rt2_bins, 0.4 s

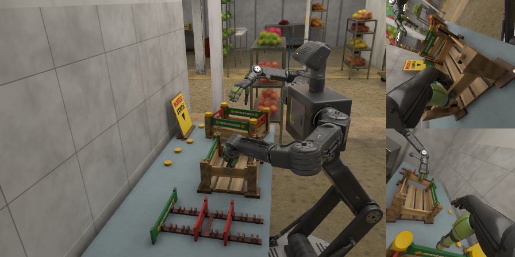R 280 -365 276, 30 28 -91, 67 62 41, 96, tips 15 -12 123, 21 106 124, 4 106 125, -13 107 122, -28 104 102. L 433 94 115, 32 -16 -93, 38 92 -2, 4, tips 15 -36 125, 25 -55 126, 5 -54 126, -10 -43 56, -22 -41 51. Base. Camera 618 1231 804, -3 -92 -39, -100 7 -7

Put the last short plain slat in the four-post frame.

0 128 128 128 128 128 128 0 128 128 128 128 128 128 128 128 128 128 128 128 128 128 128 129 128 95 128 128 128 255 128 128 128 128 128 128 128 128 128 128 128 128 128 128 128 128 128 128
